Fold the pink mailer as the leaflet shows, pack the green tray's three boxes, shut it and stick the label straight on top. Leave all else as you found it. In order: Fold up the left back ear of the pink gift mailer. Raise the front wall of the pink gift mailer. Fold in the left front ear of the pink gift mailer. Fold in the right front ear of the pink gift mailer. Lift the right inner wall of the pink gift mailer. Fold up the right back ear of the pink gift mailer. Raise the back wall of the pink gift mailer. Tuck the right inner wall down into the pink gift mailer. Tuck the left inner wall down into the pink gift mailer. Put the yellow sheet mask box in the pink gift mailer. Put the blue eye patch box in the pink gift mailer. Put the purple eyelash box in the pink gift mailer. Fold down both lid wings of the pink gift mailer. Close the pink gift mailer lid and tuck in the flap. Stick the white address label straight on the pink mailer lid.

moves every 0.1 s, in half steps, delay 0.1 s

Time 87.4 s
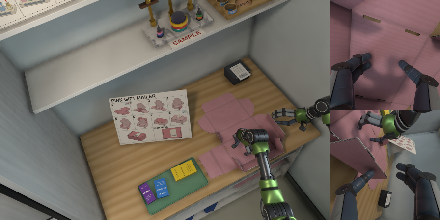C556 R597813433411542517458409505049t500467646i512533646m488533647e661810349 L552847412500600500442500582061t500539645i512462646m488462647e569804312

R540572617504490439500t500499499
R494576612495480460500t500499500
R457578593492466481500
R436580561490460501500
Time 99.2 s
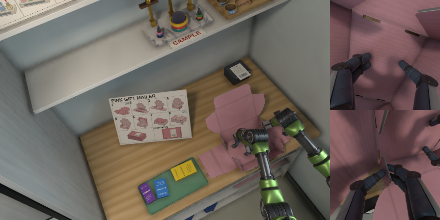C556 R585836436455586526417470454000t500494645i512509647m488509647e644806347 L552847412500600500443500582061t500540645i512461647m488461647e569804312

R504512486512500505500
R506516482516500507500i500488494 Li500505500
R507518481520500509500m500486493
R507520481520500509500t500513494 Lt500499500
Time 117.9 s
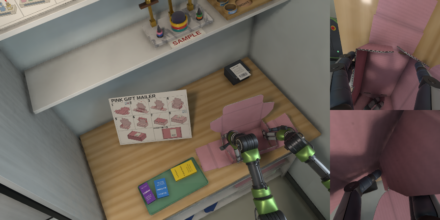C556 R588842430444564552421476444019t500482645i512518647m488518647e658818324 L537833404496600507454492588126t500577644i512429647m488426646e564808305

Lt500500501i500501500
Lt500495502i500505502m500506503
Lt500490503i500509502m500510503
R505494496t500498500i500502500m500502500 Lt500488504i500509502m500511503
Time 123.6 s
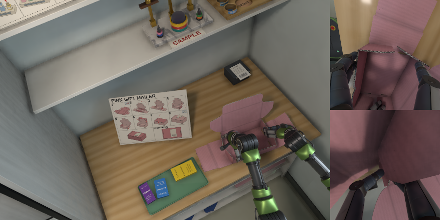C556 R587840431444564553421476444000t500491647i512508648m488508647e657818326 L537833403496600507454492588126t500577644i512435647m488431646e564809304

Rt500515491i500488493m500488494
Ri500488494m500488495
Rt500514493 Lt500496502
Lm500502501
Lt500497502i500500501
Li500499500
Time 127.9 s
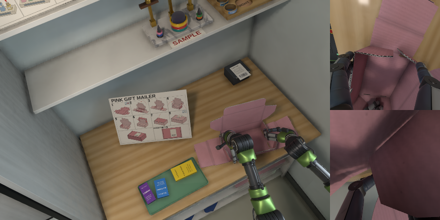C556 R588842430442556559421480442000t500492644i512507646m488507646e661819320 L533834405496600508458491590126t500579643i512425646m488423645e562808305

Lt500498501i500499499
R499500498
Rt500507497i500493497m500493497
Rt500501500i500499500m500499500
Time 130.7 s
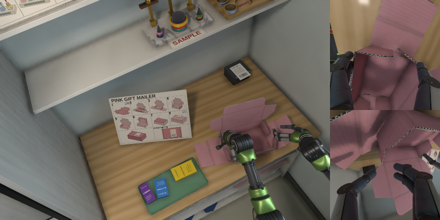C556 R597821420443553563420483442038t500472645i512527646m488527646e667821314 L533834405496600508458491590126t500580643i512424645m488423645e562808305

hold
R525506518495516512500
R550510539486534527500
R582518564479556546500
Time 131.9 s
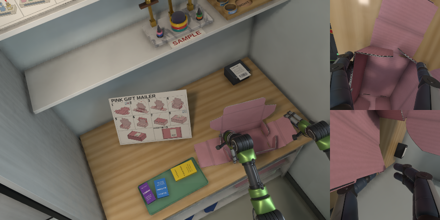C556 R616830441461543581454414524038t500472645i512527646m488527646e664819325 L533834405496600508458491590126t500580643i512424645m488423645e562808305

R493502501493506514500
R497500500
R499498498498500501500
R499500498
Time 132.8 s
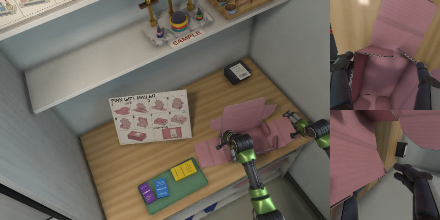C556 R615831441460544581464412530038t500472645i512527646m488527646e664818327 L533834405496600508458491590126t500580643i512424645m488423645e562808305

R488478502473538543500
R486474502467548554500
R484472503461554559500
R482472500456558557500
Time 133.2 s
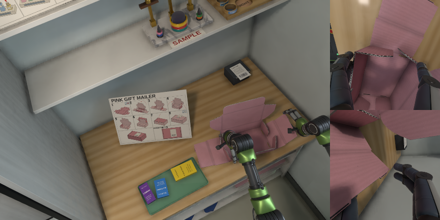C556 R613828442467547582495412548038t500472645i512527646m488527646e663818330 L533834405496600508458491590126t500581643i512424645m488423645e562808305

R482472500455560553500
R482476497453564547500
R483478496452568540500
R482480494451570535500
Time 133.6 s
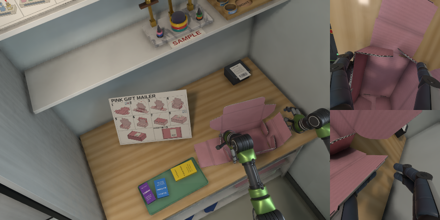C556 R610824442480560578540433562038t500472645i512527646m488527646e660815337 L533834405496600508458491590126t500581643i512424645m488423645e562808305

R475484492449560542500
R468488490451550554500t500500501
R464492488453540565500
R460494486455534571500
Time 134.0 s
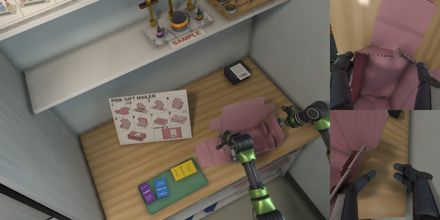C556 R606822441487577563575466557038t500472646i512527646m488527646e657811344 L533834405496600508458491590126t500581643i512424645m488423645e562808305

R459498485457530577500 L500506497m500502500
R458500483462530579500 L500506500t500494503i500502502m500502501
R456506482466532581500 L498506501t500491504i500502501m500506502
R453510482470534580500 L498506501t500486505i500506502m500510504
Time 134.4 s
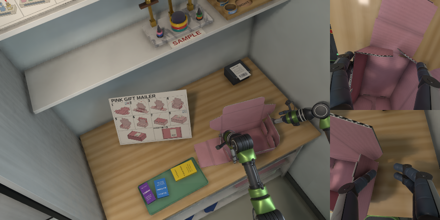C556 R598821438462579547588517544038t500472646i512527646m488527646e660812344 L533833405496600508458491590126t500580643i512424646m488423645e562808305

R452522480474532571500 L498508501t500482506i500510503m500514505
R452530480479530559500t500499499 L497508503t500484505
R459530482485522541500 Lt500485504i500508503m500512503
R469524487492516528500 L496510501t500486503m500510502
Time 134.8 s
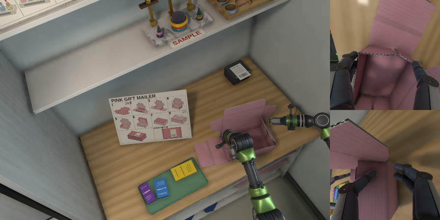C556 R590825435440567545580557521036t500474645i512527646m488527646e664816335 L532833406496600509458490590121t500570647i512433649m488432648e562807306

R481516493496508514500t500497500 Li500504501
Rt500496501 L497512500i500503501m500507501
Lt500488502
R496502498t500495502 Li500502500m500507501
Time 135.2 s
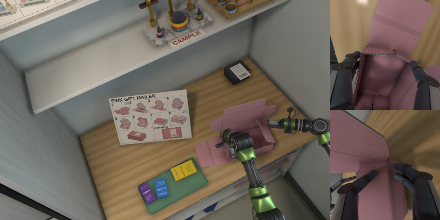C556 R587827434437562546575565515036t500474644i512527646m488527646e665818331 L532833407496599509458490590113t500567647i512438650m488435649e562807306

hold
Rt500495501 Lm500508501
Rt500496501 Li500502500
hold
R490506498503500497500 Lt500491502i500500499m500507501
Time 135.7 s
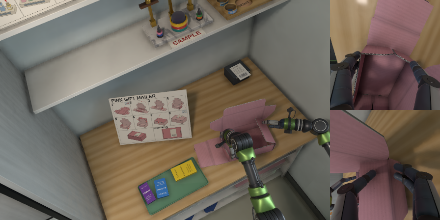C556 R587827434437562546575565515039t500471645i512527646m488527646e665818331 L532833407496599510458489590112t500566647i512439650m488435648e562807306

R481514495507504496500 Lm500506501
R474522493514506488500 Lt500492502i500499500m500505501
R472526492518506477500 Lt500493501i500498499
R475524492522506466500 Lt500495501i500498499m500503500
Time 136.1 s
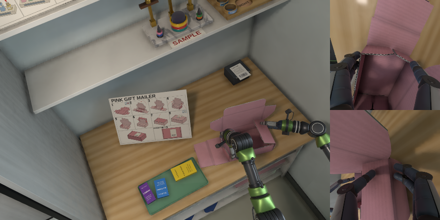C556 R585829434440562550577562516040t500470646i512527646m488527646e664818329 L532833407496599510458489590113t500567646i512438649m488435648e562807306

R478522492521504459500t500499500 Lt500495501i500497499
R484526493523504455500t500504499i500498500m500498500 Lt500496501m500502500
R488532495523506455500t500509498i500496499m500496499 Lt500497501i500497499
R489540496524506457500t500512497i500493498m500493498 Lt500498501m500501500
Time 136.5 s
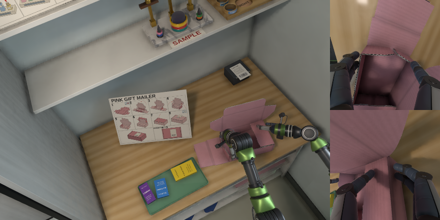C556 R582833433456567560589541520040t500470646i512526646m488528646e662818328 L532833407496599509458490590115t500568646i512435648m488435647e562807306

R491542495523504455500t500505499i500497499m500496499 Li500498499
R493536495519502461500t500502500i500498500m500495500 Lt500498500i500498499m500500499
R495526497516500469500
R496516498511500478500t500503500i500496500m500492499 Lt500498500
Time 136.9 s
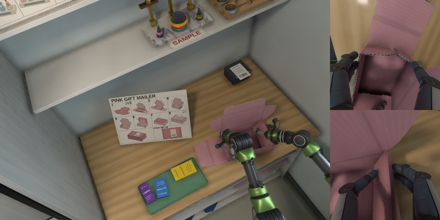C556 R581839432474567569596516521032t500476644i512523646m488526646e660818326 L532833407496600509458490590118t500569645i512433647m488434646e562807306

R500510500506500485500t500504499i500494499 Li500499500m500501501
R502506499501500489500t500506498i500493498m500491498 Lt500498501
R503506500501500492500t500506499i500492498m500491498
R503506500501500492500t500507499i500492498m500491498
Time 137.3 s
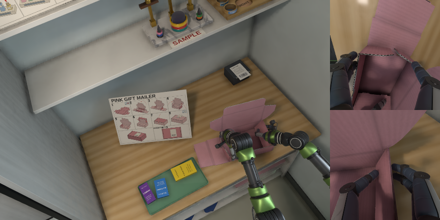C556 R582841433480567572598507521026t500478644i512521645m488522646e659818326 L532833407496600509458490590121t500569645i512432647m488432646e562807306

R504504499502500493500i500492498 L500508497
R504504499t500507498i500491498m500491498
Rt500508498i500490498m500491498 Lt500497501
R504502499t500510497m500491498
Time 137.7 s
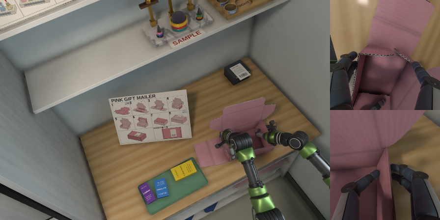C556 R582841433482566573598503521021t500481644i512518645m488519645e659818326 L532833407496600509458490590121t500570644i512432647m488432646e562807306

R506502501t500511496i500490497m500491497
R506502501501500502500t500512496i500489496m500490497
R507502499t500513495i500489496m500490497
R507502499t500514495i500489496m500490497
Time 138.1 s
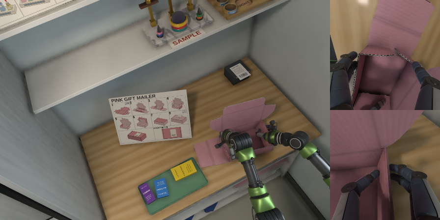C556 R583841433482566573598504521018t500481644i512516645m488517645e659818326 L532833407496600509458491590121t500570644i512432647m488432646e562807306

Rt500515494i500489496m500490497
hold
Rt500517494i500489496m500490497
Rt500518493i500488495m500489496
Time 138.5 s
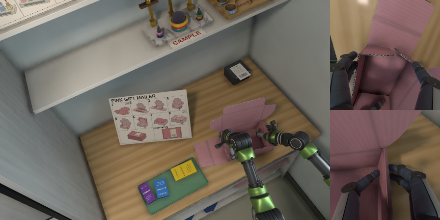C556 R583841433482566573598504521017t500481644i512514645m488515645e659818326 L532833407496600509458491590121t500570644i512432647m488432646e562807306

hold
Rt500519492i500486495m500488496
hold
Rt500521491i500485494m500487495
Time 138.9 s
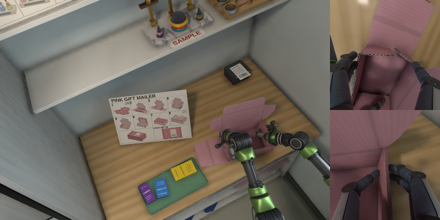C556 R583841433482566573598504521016t500482644i512514644m488515645e659818326 L532833407496600509458491590121t500570644i512432647m488432646e562807306

hold
R503500500499500506500t500523490i500484493m500486494
R503500500499500511500
R506498501497500518500t500524489i500483492m500484494
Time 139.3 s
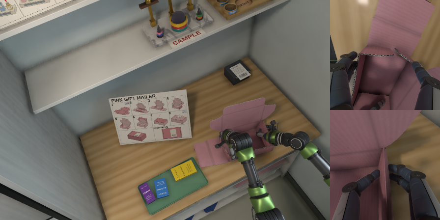C556 R583841433481566573598505521014t500482644i512514644m488515645e660818325 L532833407496600509458491590121t500570644i512432647m488432646e562807306

R506496501495500522500
R506496501494500524500t500525488i500482492m500483493
R506494501496500524500
R506492501496500524500
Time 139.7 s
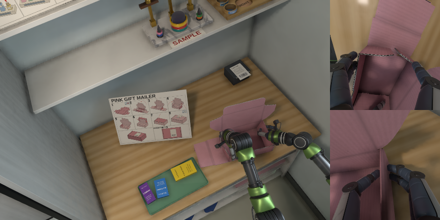C556 R584841433473565571596518521013t500483644i512512644m488515645e661819325 L532833407496600509458491590121t500570644i512432647m488432646e562807306

R506490501496500524500
R504490502496500524500
R503490500495500522500i500486494m500482493
R503492500497500518500
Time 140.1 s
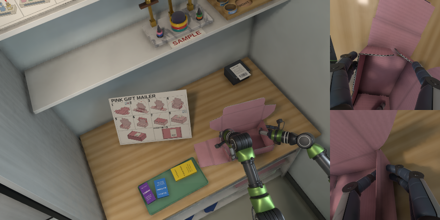C556 R584840433465563569593530520013t500483644i512510643m488515645e663819323 L532833407496600509458491590122t500571644i512432647m488432646e562807306

hold
hold
R502496499
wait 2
R502498499t500514495i500494497m500490497
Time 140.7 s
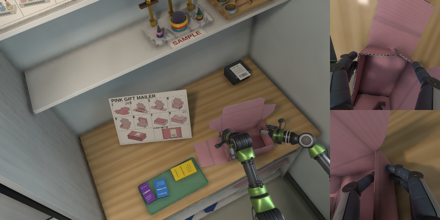C556 R584840433461562568592535520013t500482644i512509644m488516645e664819323 L532833407496600509458491590122t500571644i512432647m488432647e562807306

R499500498t500501500i500499500m500499500
R496504498t500499500i500502500m500501500
R493506498t500498499i500503500m500503500
R492508496499500490500t500498499i500503500m500502500
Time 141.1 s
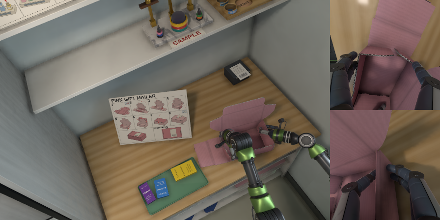C556 R584840433461561569591536520019t500479645i512512644m488518646e664819323 L532833407496600509458491590122t500571644i512432647m488432647e562807307

R492506496499500477500
R490506498498498463500
R490508498496498451500t500501500i500498499m500498499
R490510498495498450500t500502500i500497499
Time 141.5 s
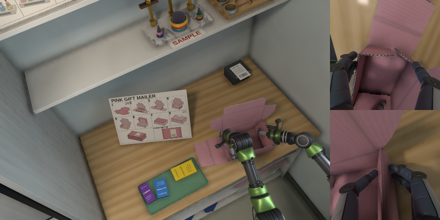C556 R583841433469566568595523520024t500477644i512516645m488521646e662819325 L532833407496600509458491590122t500571644i512432647m488432647e562807307

R492512496494500453500i500495498
R493514498491500464500i500494498
R493514498490500472500t500502500i500492498m500498500
R496514498490500482500
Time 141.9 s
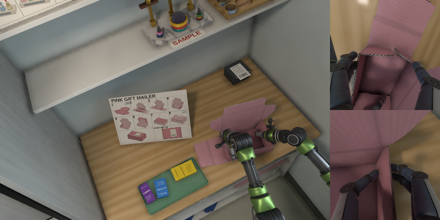C556 R582843433487574566598499520024t500478645i512518645m488520645e656817330 L532833407496600509458491590122t500571644i512432647m488432647e562807307

R496512498493500488500t500500501i500501501m500502501
Rt500506499i500497500m500498500
R499506498t500514495i500491497m500492498
R503504500t500522490i500481493m500484494
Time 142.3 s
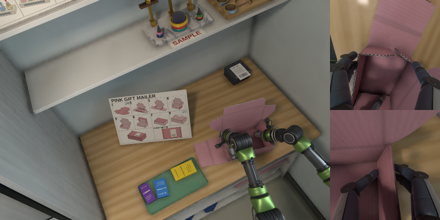C556 R582844433492577563598494520024t500479645i512520646m488520646e654815332 L532833407496600509458491590122t500571644i512432647m488432647e562807307

Rt500524489i500477491m500481493
R504502499i500478491m500481493
R503500497499498498500t500521490i500477491m500481493
R503500497
